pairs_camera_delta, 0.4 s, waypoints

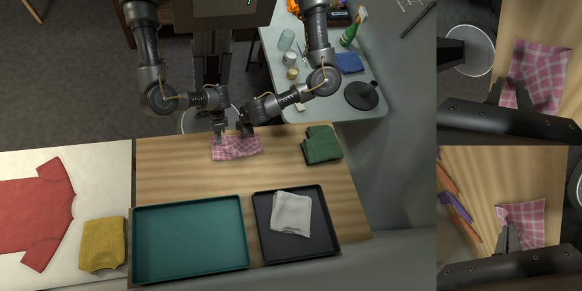R 4 -22 1054, 8 80 59, -16 -57 80, 2. L 119 -58 1117, -6 36 93, 12 93 -35, 28. Base. Camera 1831, 5 -38 -92

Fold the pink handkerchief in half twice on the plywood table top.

R: position x=+0 y=+0 z=+0 rotation rx=-0.1 ry=+0.0 rz=+0.0 grip=-2 | L: position x=+0 y=+5 z=+14 rotation rx=+0.2 ry=+0.0 rz=+0.0 | base forward=+0 left=+0 turn_left=+0.0
